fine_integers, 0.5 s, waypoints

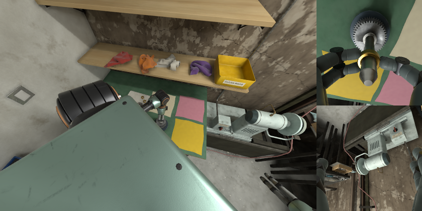R 418 -328 1162, 57 1 -82, 0 100 1, 126, tips 0 -75 146, 12 74 147, -12 74 147. L 361 316 958, -1 -1 -100, 72 70 -1, 24, tips 0 22 129, 12 -19 130, -12 -19 131. Base. Head 49 57. Camera 98 51 1689, 36 41 -84, 75 -66 0
41823,-32765,116164,13,25407,140,12610,0,-7493,14557,1152,7368,14672,-1151,7367,14672,36058,31622,95769,-12189,-28941,232,2363,0,2173,12908,1151,-1899,13050,-1152,-1899,13071,0,0,0,8485,10009

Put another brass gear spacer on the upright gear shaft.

41810,-32741,116177,11,25404,132,12610,0,-7487,14559,1151,7360,14675,-1152,7360,14675,36016,31615,93023,-12184,-28951,206,870,0,1675,12789,1152,-1443,12915,-1152,-1493,12917,8,1,-2,8466,10006
